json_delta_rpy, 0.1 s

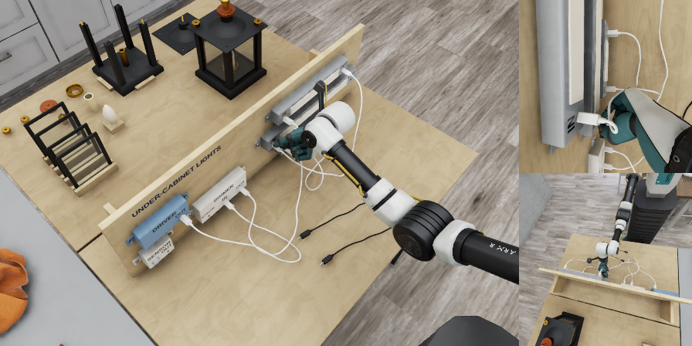R 708 -268 136, 68 56 -48, -9 -59 -80, 0, tips 16 38 122, 16 61 124, 7 44 70, -10 40 62, -21 39 56. Base. Camera 244 298 1058, 39 -41 -82, -73 -68 0

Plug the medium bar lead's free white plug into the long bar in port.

{"arm": {"position": {"x": -6.3, "y": -1.3, "z": 0.8}, "grip": 0.05, "thumb": {"thumb_x": -0.6, "thumb_y": -5.3, "thumb_z": 1.5}, "index": {"index_x": -1.0, "index_y": 5.1, "index_z": 1.7}, "ring": {"ring_x": 0.0, "ring_y": 0.0, "ring_z": -1.5}}}
